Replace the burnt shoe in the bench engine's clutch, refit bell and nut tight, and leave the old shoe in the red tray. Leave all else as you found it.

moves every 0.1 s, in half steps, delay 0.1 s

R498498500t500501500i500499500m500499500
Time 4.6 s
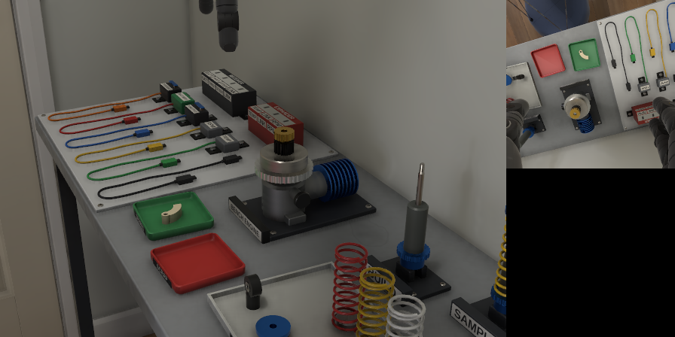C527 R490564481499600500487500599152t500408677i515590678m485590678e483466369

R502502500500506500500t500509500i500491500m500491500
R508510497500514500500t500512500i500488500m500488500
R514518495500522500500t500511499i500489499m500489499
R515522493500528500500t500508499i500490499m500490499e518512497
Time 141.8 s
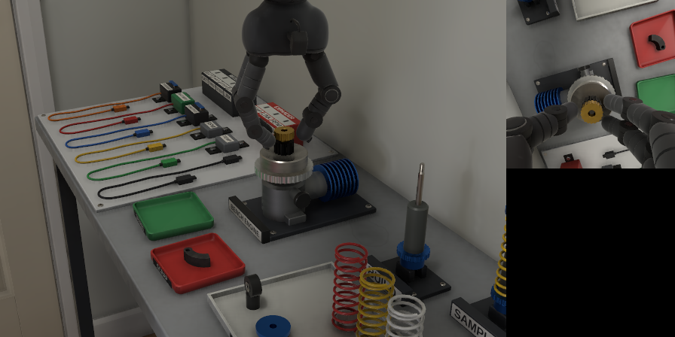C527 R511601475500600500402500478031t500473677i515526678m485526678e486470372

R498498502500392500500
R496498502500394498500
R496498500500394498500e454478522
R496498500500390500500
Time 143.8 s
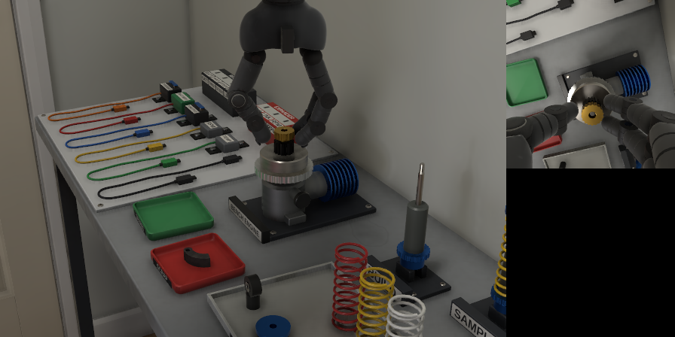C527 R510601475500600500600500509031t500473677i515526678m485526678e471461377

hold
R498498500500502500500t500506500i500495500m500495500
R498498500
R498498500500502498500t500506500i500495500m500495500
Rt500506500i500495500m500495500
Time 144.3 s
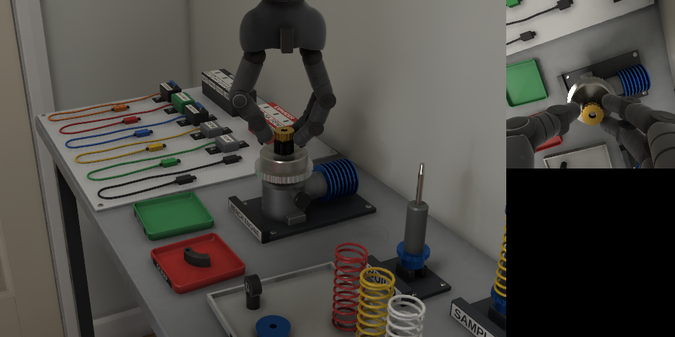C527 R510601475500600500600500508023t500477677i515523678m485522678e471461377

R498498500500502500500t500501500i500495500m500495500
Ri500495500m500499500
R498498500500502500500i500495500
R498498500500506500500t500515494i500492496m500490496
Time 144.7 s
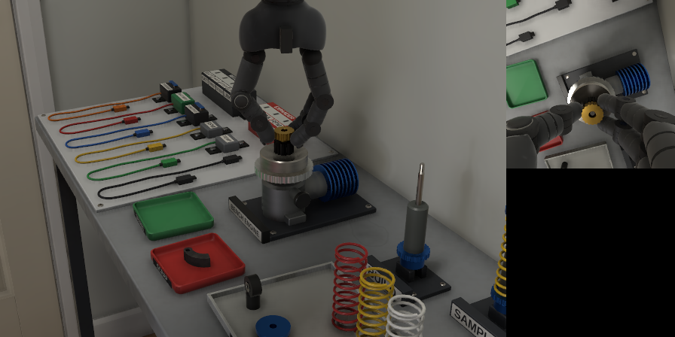C527 R510601475500600500600500507018t500478677i515518678m485519679e471461377

R498498500500530500500t500526489i500484493m500481493
R498498502500556500500t500527487i500482492m500480492
R500498502500582500500
R500498502500600500500t500530484i500478490m500477490
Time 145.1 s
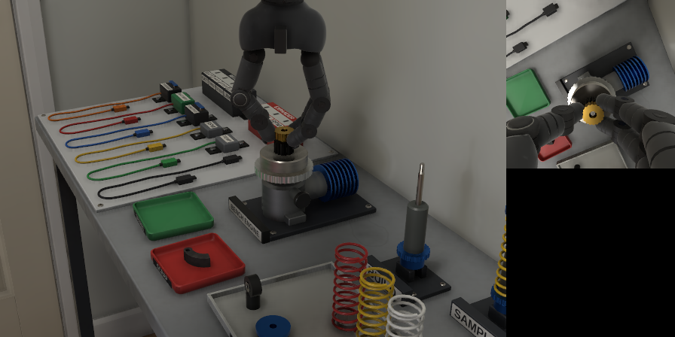C527 R510601475500600500599500485013t500482676i515516678m485517678e474463376

R500496500500608500500t500533482i500476488m500475488
R500496500500606500500t500534481i500475488m500474488
R500498500500606500500
R500496500502606500500e545534486
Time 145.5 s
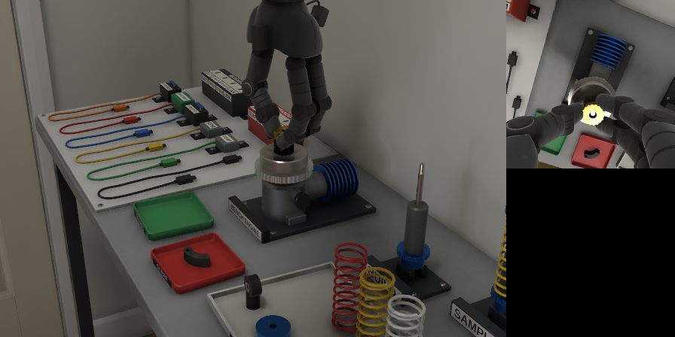C527 R510602475500600500561500421012t500482676i515516677m485517677e485469372

R500496498502608500500
R498496498500608500500
R498496498500606502500
R498496498500604502500e540534493
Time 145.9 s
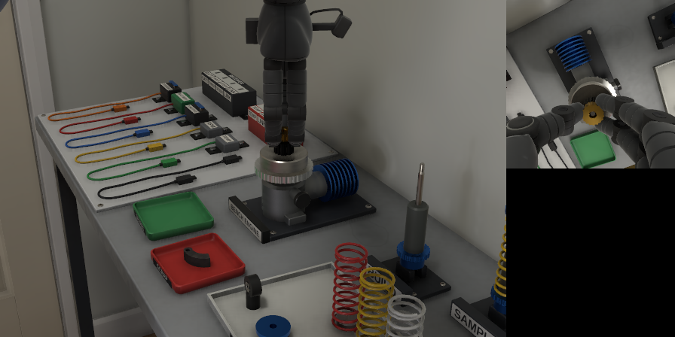C527 R511602475500600500487500401012t500482676i515516677m485517677e495476369

R498496498500602500500
R496496498500602500500
R496496498500602500500e534536493
R496496498500602500500
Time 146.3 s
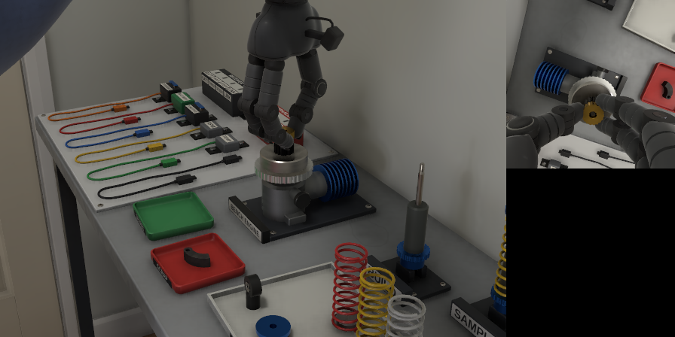C527 R511602475500600500422500438012t500482676i515516677m485517677e503483367

R496496498500602500500
R496496498500602500500e528534498
R496496500500602500500
R496496500500590500500e504504502
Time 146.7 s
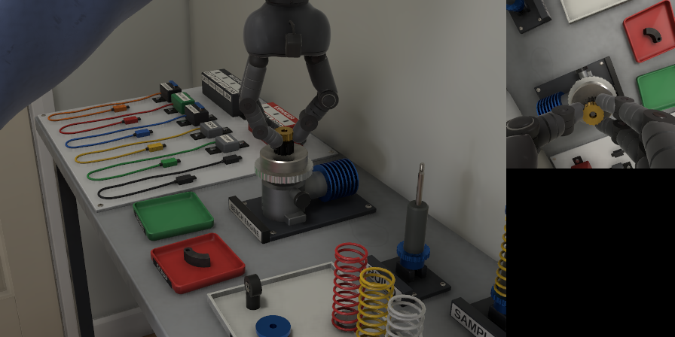C527 R511602474500600500400500509012t500482676i515516677m485517677e509491366

R496496500500578500500e494492500
R496496502500562500500e494494500
R496496502500546500500e488488501
R496496502500540500500e488486503
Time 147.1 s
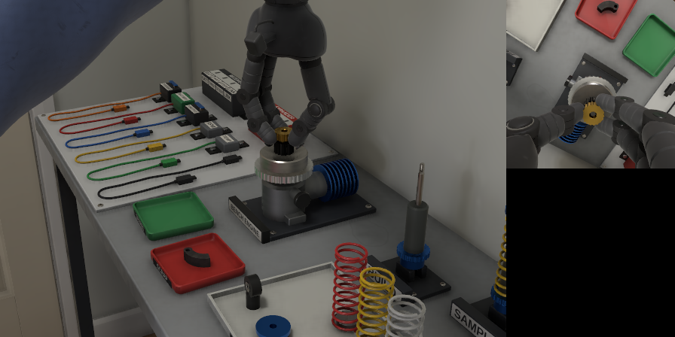C527 R511602474500600500422500563012t500482676i515516677m485517677e510491366

R496496502500540500500
R496496502500540500500t500531484i500477490m500477490
R496496502500538500500t500534481i500475488m500474488
R496496502500540500500e504506500
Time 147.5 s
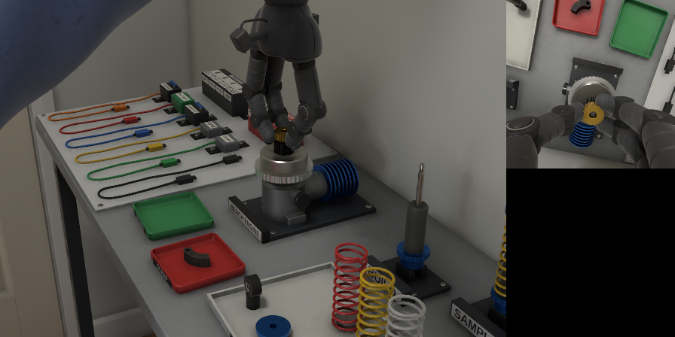C527 R511602474500600500444500583012t500482676i515516677m485517677e509491366

R496496502500540500500e488486501
R496496502500540498500e488484503
R498496502500540498500
R498496502500532500500
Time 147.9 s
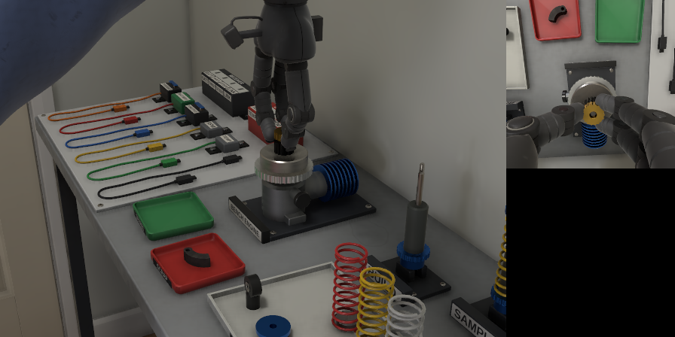C527 R510602474500600500470500595011t500482676i515515677m485517677e508489366

R498496502500522500500
R498498500500498500500
hold
hold
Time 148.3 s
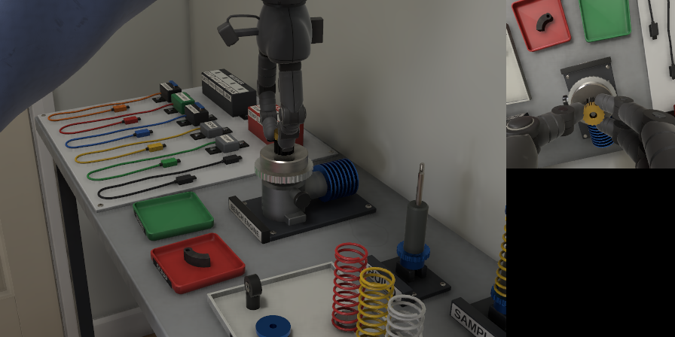C527 R510602474500600500482500598012t500482676i515515677m485518678e509490366

R498498502
hold
Rt500529485i500479490m500477490
Rt500513495i500491497m500490497
Rt500499500i500501500m500501500
R498498502500500500500t500498500i500502500m500502500
Rt500498500i500503500m500503500
Rt500497500i500504500m500503500
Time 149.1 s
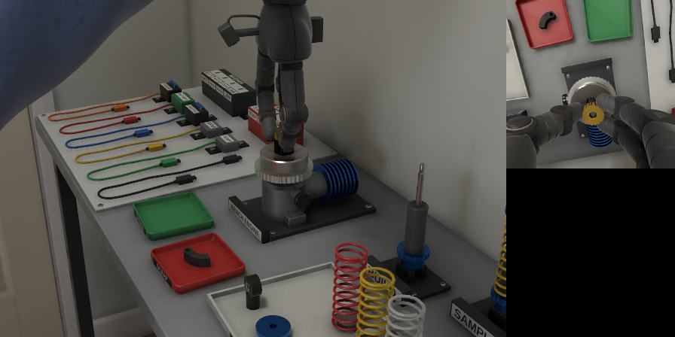C527 R510602474500600500480500598015t500480676i515516678m485519678e509490366

R498498500500498498500t500490500i500512500m500510500
R498488500t500480500i500523500m500518500
R498474500500500500500t500480500i500523500m500519500
R498456500t500487500i500514500
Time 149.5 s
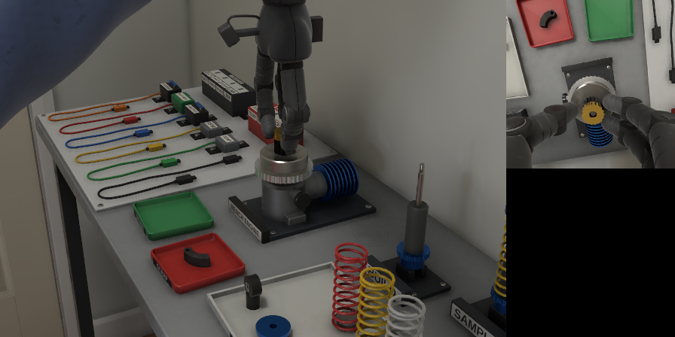C527 R510601474501600500479500598038t500469677i515529678m485529678e509490366

R496442500t500495500e464458499
R496434502498502500500e444438500
R496432502e450446500
R498434502e466462497
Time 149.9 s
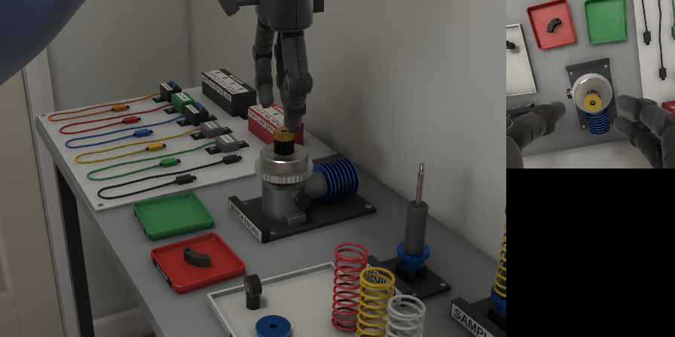C527 R510590474500600500480500598063t500456677i515542678m485542678e502481365

R500436500e472472496
R498446500500502500500e476478498
R496460502
R496476502
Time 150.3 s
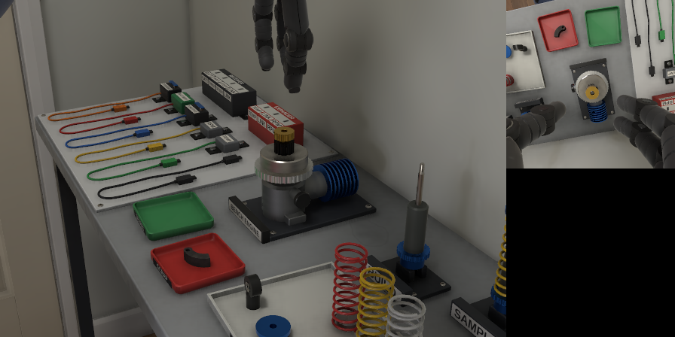C527 R510577474500600500480500598063t500456677i515543678m485542678e495474364

hold
R498498500
hold
hold
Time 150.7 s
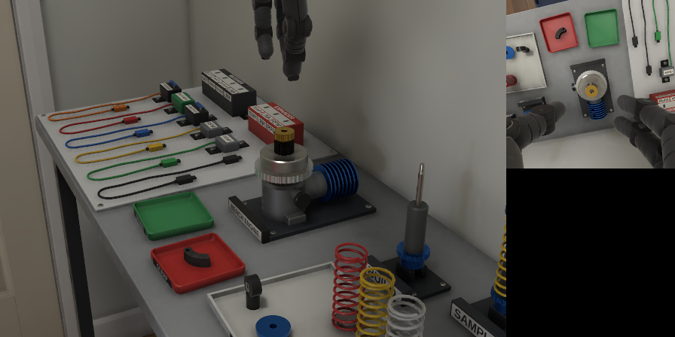C527 R510574474500600500481500598063t500456677i515543678m485542678e493473364

hold
hold
hold
hold
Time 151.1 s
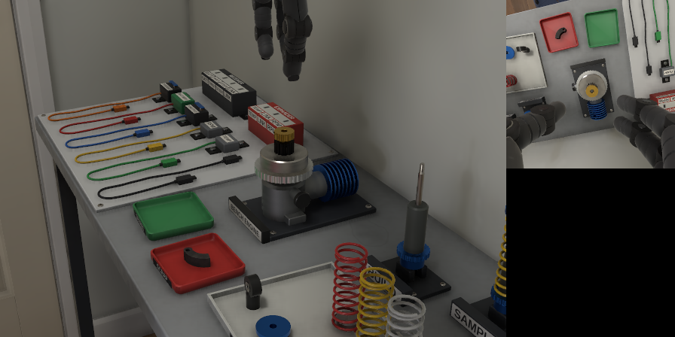C527 R510574474500600500481500598063t500456677i515543678m485542678e493473364

hold
hold
hold
hold
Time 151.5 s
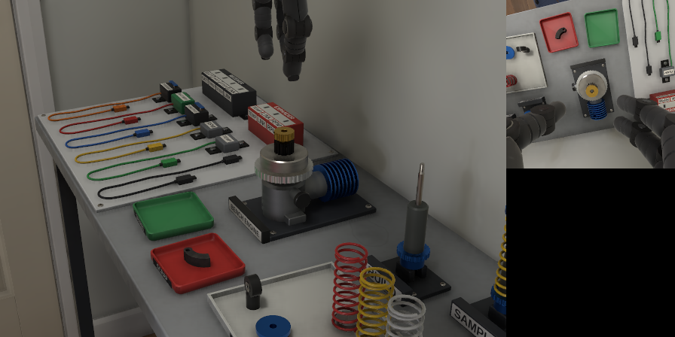C527 R510574474500600500481500598063t500456677i515543678m485542678e493473364

done
